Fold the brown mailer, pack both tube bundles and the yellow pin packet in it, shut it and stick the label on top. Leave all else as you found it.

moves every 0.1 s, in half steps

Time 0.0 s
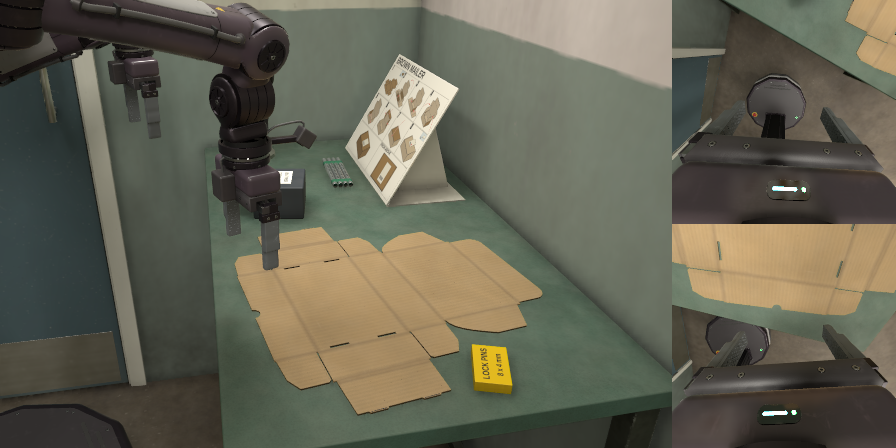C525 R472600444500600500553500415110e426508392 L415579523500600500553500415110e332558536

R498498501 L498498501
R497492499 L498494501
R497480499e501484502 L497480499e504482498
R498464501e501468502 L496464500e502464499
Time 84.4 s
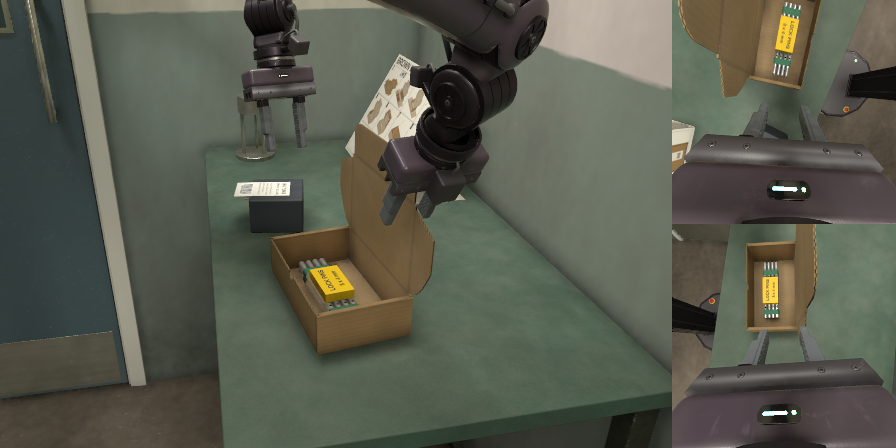C525 R523579427480585549592500538044e488493344 L482580496512595471410498456044e413480544

R554548517520510508500 L599486530498514496500e578490455
R523578510509504504500 L596502524498512496500
R503556505503502501500 L575534518501510497500
R497518499 L548560509501506497500
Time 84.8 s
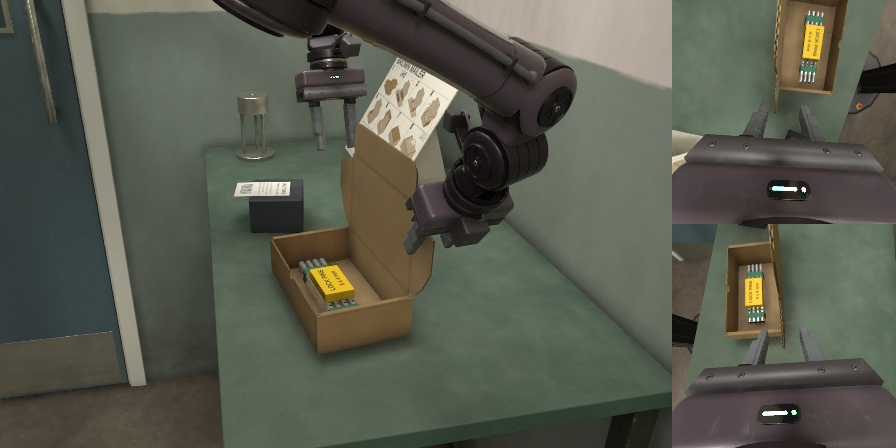C525 R532591430479579558594501534044e490499354 L504584501510595469406499466044e429481532

L520546503
hold
R494496501
L495500503
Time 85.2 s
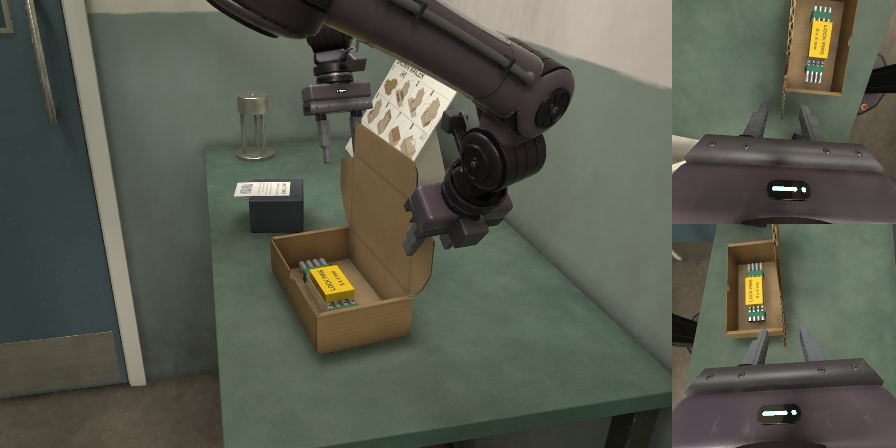C525 R531591430479579558594500534044e490499354 L506587501511594469406500466044e432484528

hold
hold
R496498502 L497500499
R495496503 L495500498
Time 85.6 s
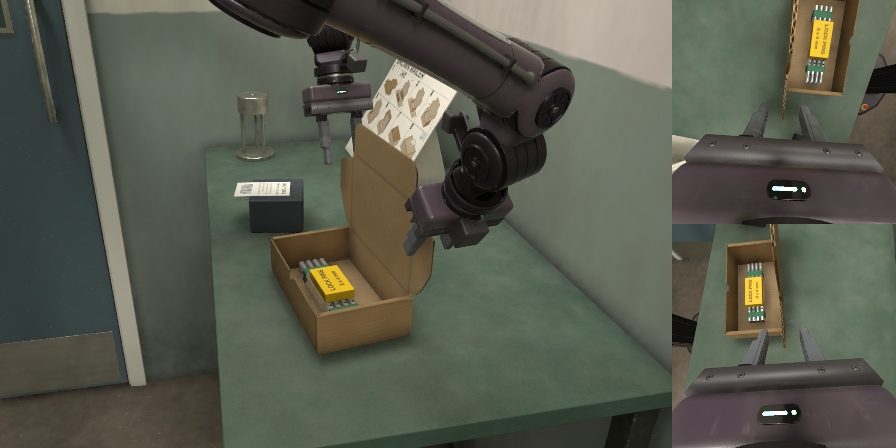C525 R532591430479579558594500534044e490499354 L506588502511594469406500466044e432484528

hold
hold
R496498500
hold
R496506497500500500472 L497504499500502500472
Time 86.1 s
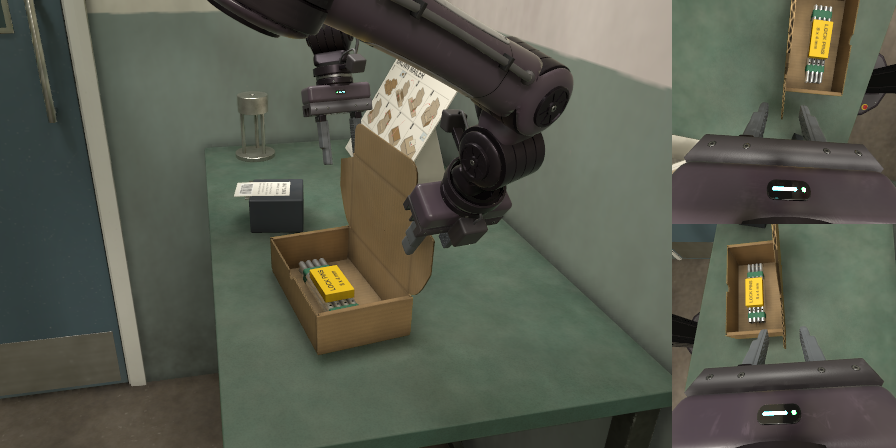C525 R531591430479579558594500534044e490499354 L506588501511594469406500466044e432484528

R495518494 L495514496
R493518495 L495516496
R495508498 L495508498502500499500
R497500499499502498500 L496500500
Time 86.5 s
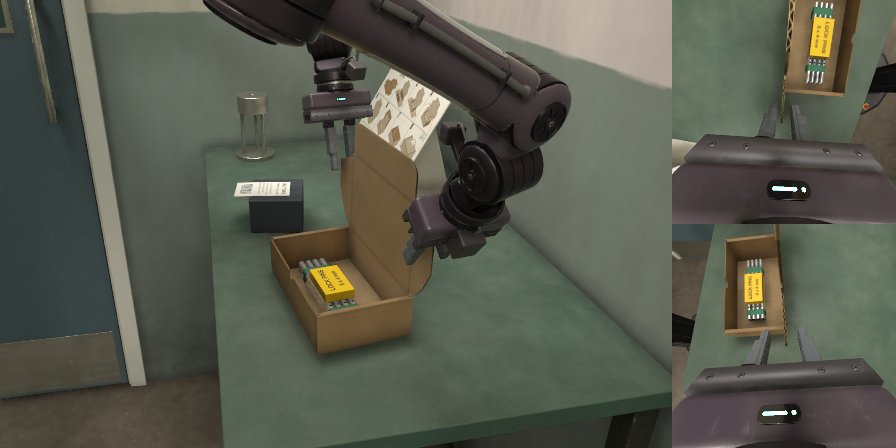C525 R531594429479579558594500534031e489500355 L506591501511595469406500467016e433486526

hold
R496496500500500500483 L496498500500500500484
hold
hold
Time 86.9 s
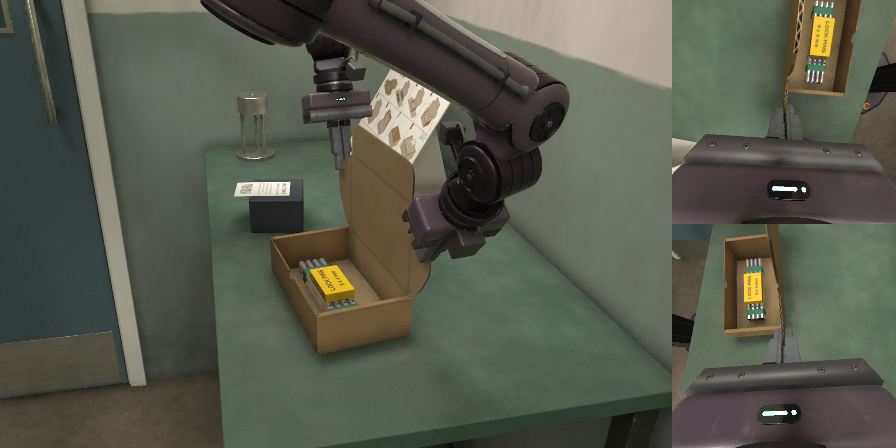C525 R531594429480579558594500533002e489500354 L506591501511595470406500467002e433486526

hold
R491498500502508499500 L492500497499492498500
R486498498501522497500 L487500496501478497500
R481500498503532496500 L481500494500468496500
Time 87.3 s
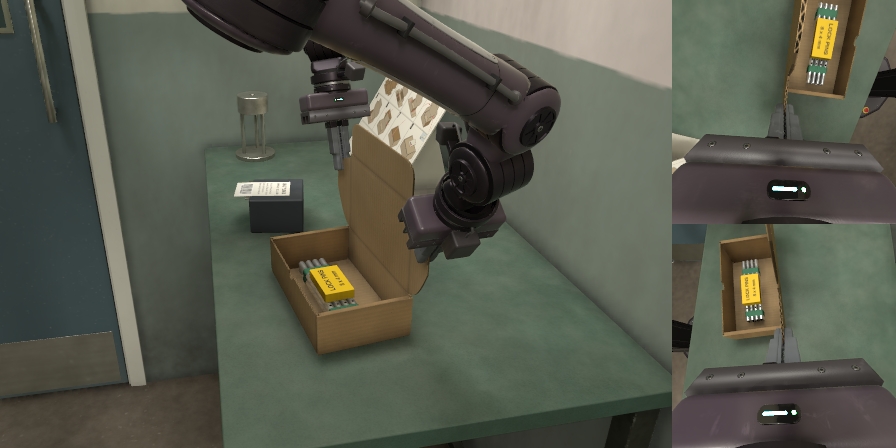C525 R530594429485579559597499526002e486501349 L505591500514595471408501460002e430486529

R479500499503536496500 L480500492500464496500
R479500499503536496500 L482500491500462496500
R482500500504536498500e471502461 L484500490498464496500
R483500502504536498500 L486500489498464496500
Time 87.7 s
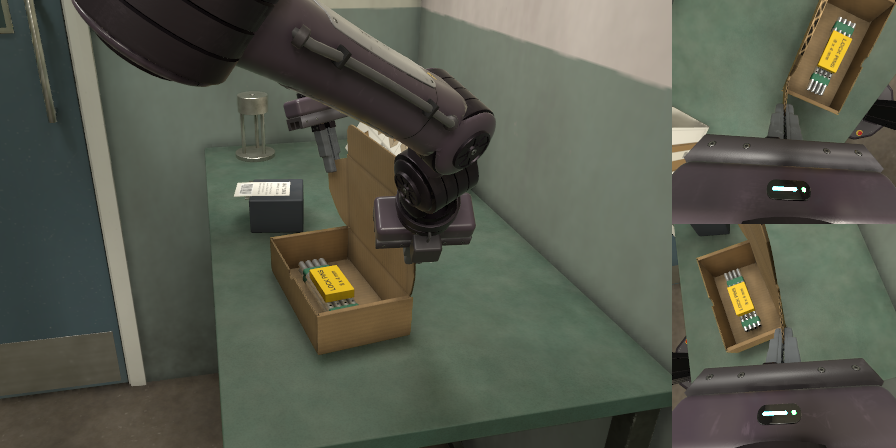C525 R527594428505578562600496498002e478502337 L501591499525594477423505436002e421490535

R483500502505536497500 L488500490497464495500
R481500503504536495500 L487500489497464495500e480512508
R481500503505536497500 L487500489497464495500e482512505
R482500505505536497500 L487500489497464495500e483516502
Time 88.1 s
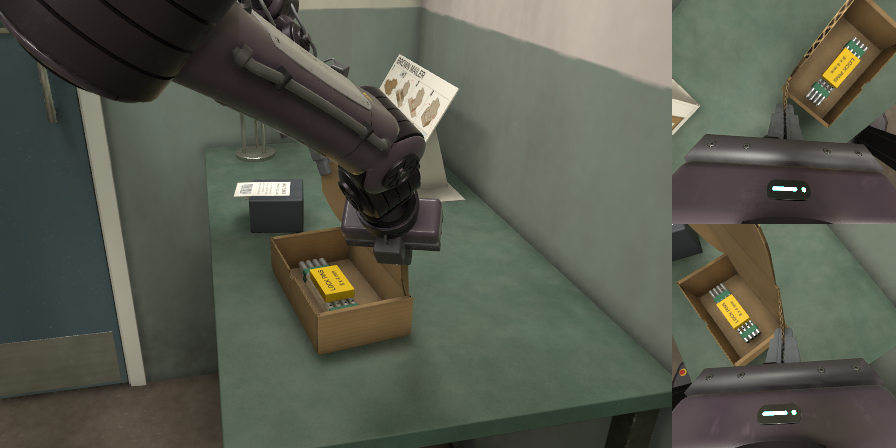C525 R523595428524576561595493470002e471503330 L499591496534593484444507418002e415492538

R483500507505534497500 L489502488497464495500e487516500
R483500507505534497500 L489502488497464495500
R484500508505534497500 L489502488497464495500
R485500510505534497500 L491502487497466495500
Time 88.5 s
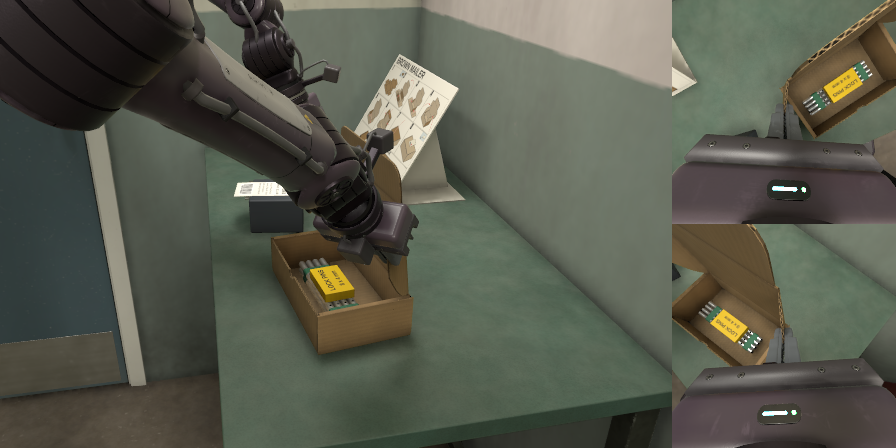C525 R521595429540573555585493448002e466507329 L497591494540591492466507406002e412496538

R485500510505534497500 L491502487496466493500
R485500510507534496500 L491502487496466493500
R488502511508534498500 L493502486496466493500
R488500511506534499500 L494502488495464494500
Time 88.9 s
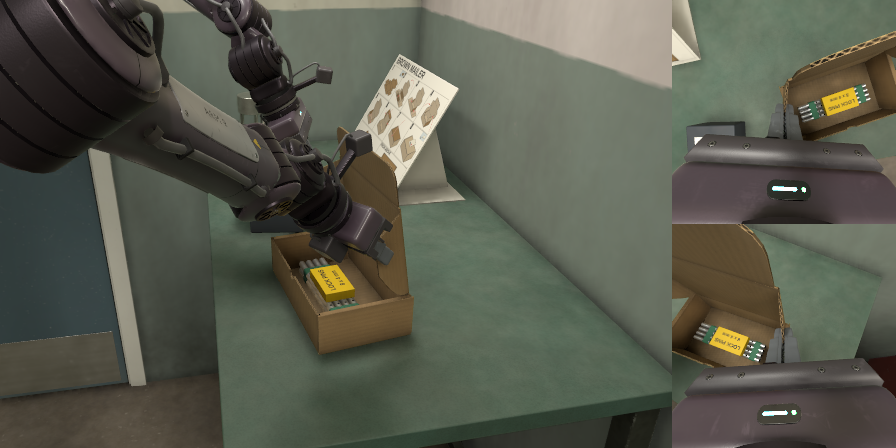C525 R518596431557569544565494425002e461513331 L496592491546589503496506400002e410501537

R488500511506534499500 L495502487495466494500e505518484
R488502511508534498500 L495502487496466493500e507518483
R489502513508534498500 L495504487496466493500e504524482
R488502511507532496500 L495504487495468491500e501524484
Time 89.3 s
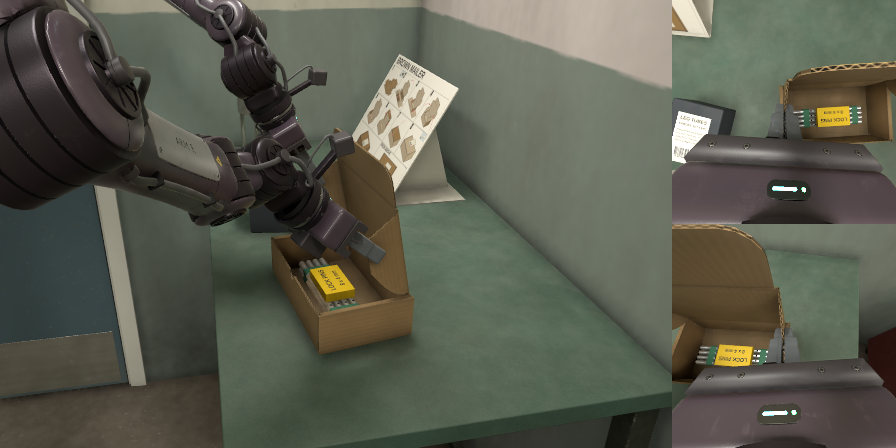C525 R516596433568566531543498410002e456522339 L496593488547587513523502403002e410505533

R487504509510528493500 L492506488498472488500e498518488
R485508506511518486500 L487510489502480481500e498506496
R479514499511508474500 L480516488506490472500e508490503
R478518496513502468500 L476522488510498468500
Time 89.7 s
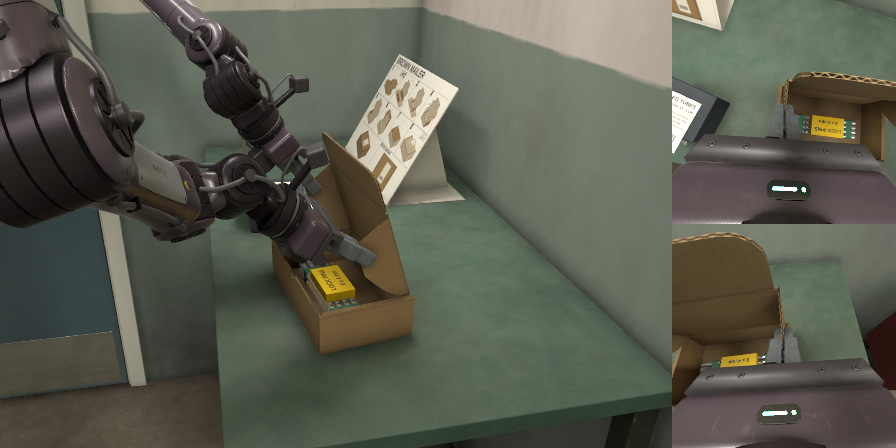C525 R513598433580555525528502404002e452529347 L493595486557579522538498408002e411507532

R479520495512500467500 L474524489512502467500
R482522496512500467500 L476526492512502467500
R482524496511500465500e470528559 L478528493512502467500e554514443
R486516498507500474500 L485522497511502474514e533524447
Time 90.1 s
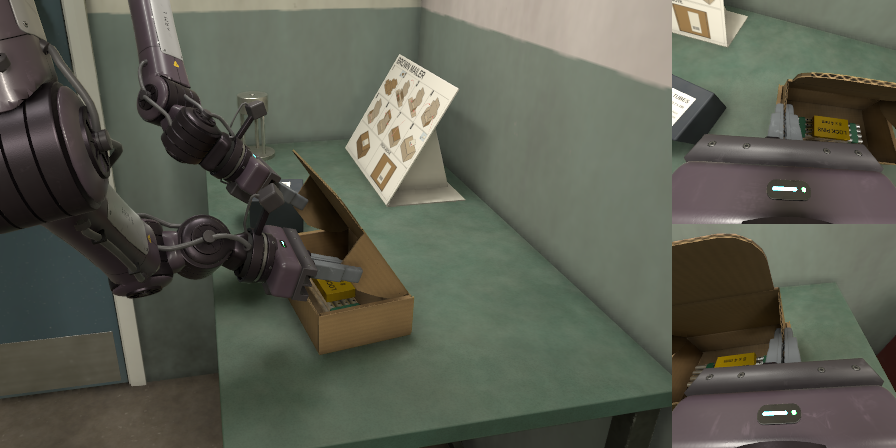C525 R509603432590533528529504404002e445535357 L489600484573562528538497407002e422505525

R493506499503500489500
hold
L497500499500500500500
hold
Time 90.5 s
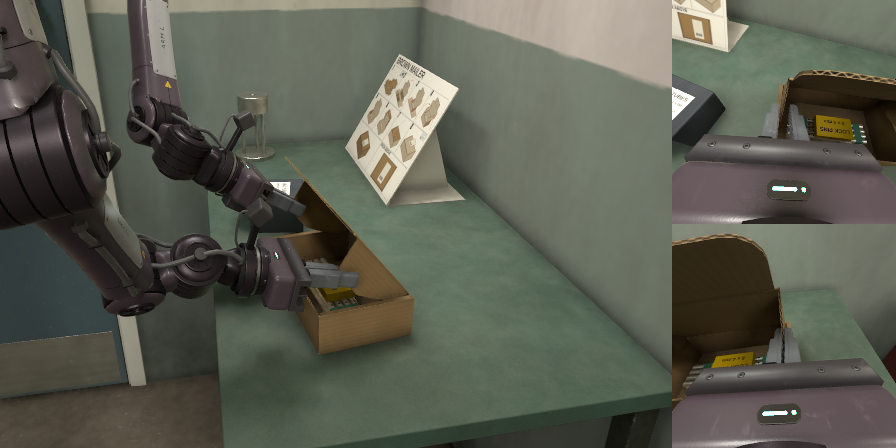C525 R509604432593525529529504404002e443536360 L488602484578555529537497407016e423507521

hold
L484486495e496500505
L456468485e493500508
L444454479503506505540e488494520
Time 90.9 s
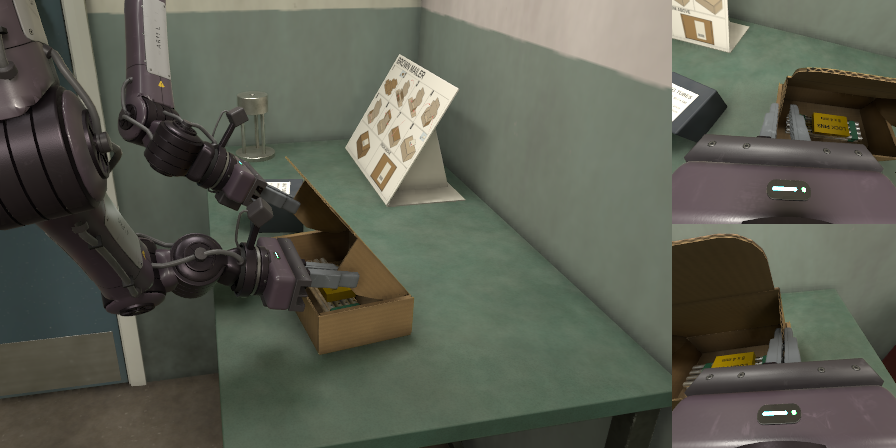C525 R509604432593525529529504404002e443536360 L484599482578555529537497407016e423507522

L457444482507516514540e475480542
L470438486511522521540e458472558
L475438486512524523540e444474561
R496498502499500498500 L478440484512526523534e436480556
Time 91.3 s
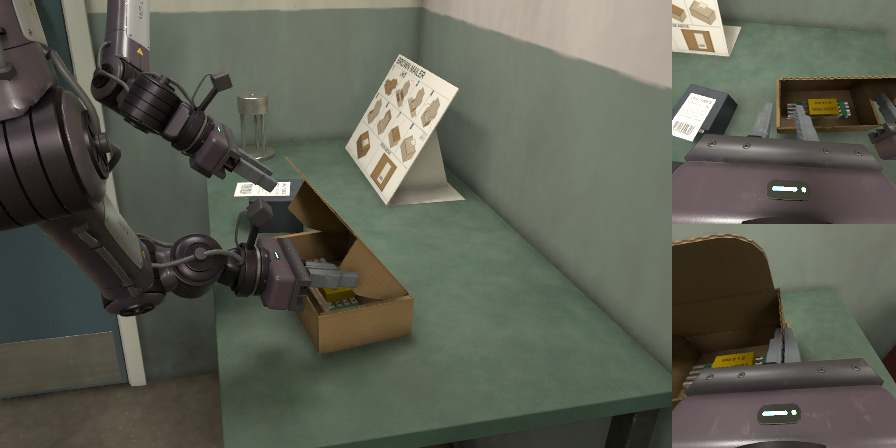C525 R509604432593525529529504404002e443536360 L477588479574563523525506403031e415502533

L482442482512526523500
L495448478510524520500
L515456472509524518500
L529466469507526517500
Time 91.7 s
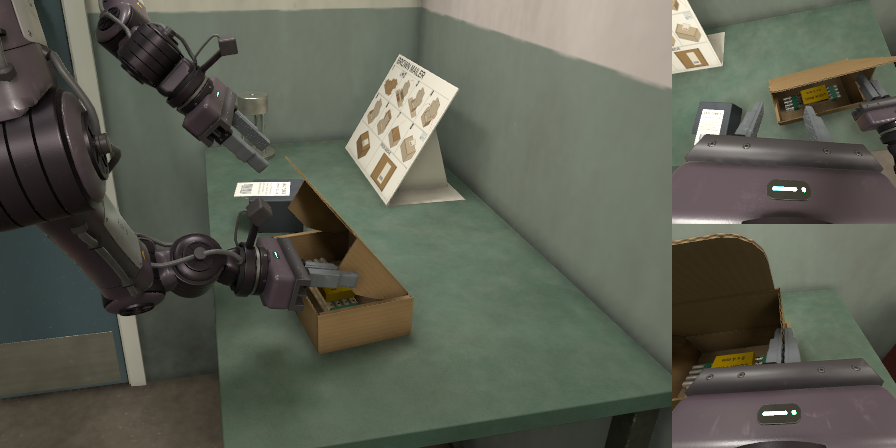C525 R508604432593525529529503404002e443536360 L475576474567573516504517402058e401502540

L540474468507526517500
L548476466506526515500e488570446
L556478464507526517500
L558480461507528519500
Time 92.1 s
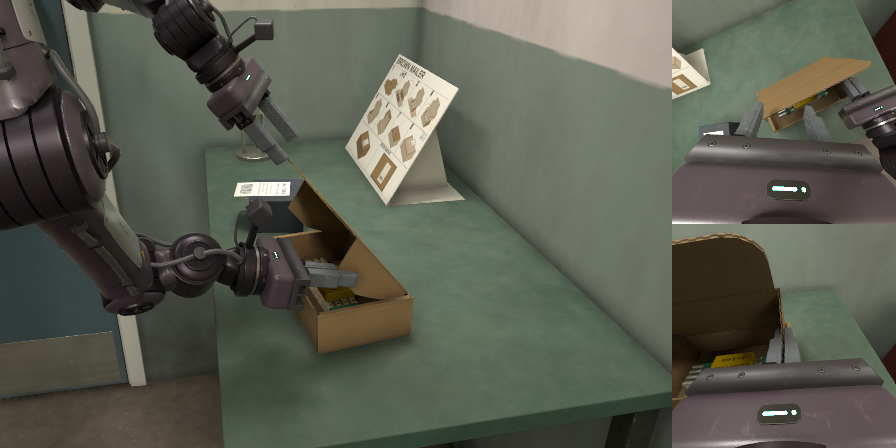C525 R508604432593525529529503404002e443536360 L484570467560580507483521404058e396518529

L557492454507530517500
L557502450506532515500
L557516445503534514500
L555528442503534514500e579484452
